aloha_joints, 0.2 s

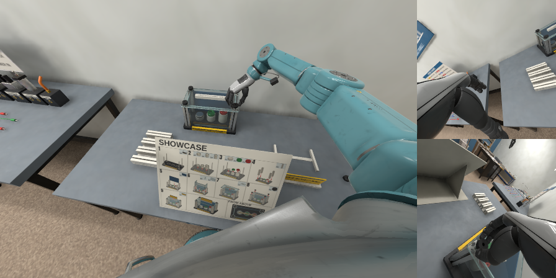R joints 83 38 -75 38 115 -81 -85, 588 -329 972, 0 0 -100, 18 98 0, 20, tips 15 27 124, 24 62 125, 7 62 125. L joints 67 70 -18 118 77 -105 34, 423 377 1213, 0 0 -100, -100 0 0, 96, tips 15 12 123, 21 -106 124, 4 -106 125. Torso joints 341. Base. Head -20 52. Camera 127 -26 1390, 58 -21 -79, -34 -94 0
[1.172, 1.220, -0.315, 2.065, 1.348, -1.835, 0.594, 1.00, 0.015, 0.012, 0.123, 0.021, -0.106, 0.124, 0.004, -0.106, 0.125, 1.447, 0.655, -1.307, 0.657, 2.012, -1.422, -1.482, 0.21, 0.015, 0.027, 0.124, 0.024, 0.062, 0.125, 0.007, 0.062, 0.125, 0.341, 0.000, 0.000, 0.000, -0.347, 0.906]

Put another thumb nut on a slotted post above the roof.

[1.172, 1.220, -0.315, 2.065, 1.349, -1.835, 0.594, 1.00, 0.015, 0.012, 0.123, 0.021, -0.106, 0.124, 0.004, -0.106, 0.125, 1.438, 0.651, -1.304, 0.649, 2.010, -1.417, -1.490, 0.05, 0.016, 0.043, 0.120, 0.022, 0.053, 0.123, 0.006, 0.055, 0.122, 0.341, 0.000, 0.000, 0.000, -0.346, 0.906]
